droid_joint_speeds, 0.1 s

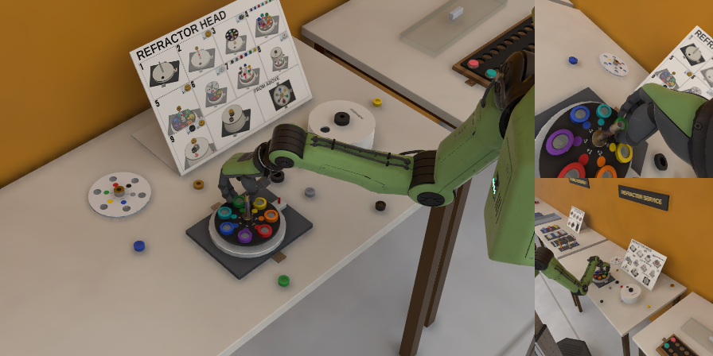R joints 14 17 91 -72 28, 561 -311 54, 0 0 -100, 89 -46 0, 23, tips 15 27 124, 24 65 125, 7 65 126, -10 43 56. Torso joints 826. Base. Camera 379 867 1286, 7 -71 -70, -99 -11 1

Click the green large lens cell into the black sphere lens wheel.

[0.01, 0.01, 0.04, -0.04, 0.00, 0.72, 0.001, -0.016, 0.001, 0.002, 0.014, 0.000, 0.000, 0.014, 0.000, 0.000, 0.000, 0.000, 0.000, 0.000, 0.000, 0.00]
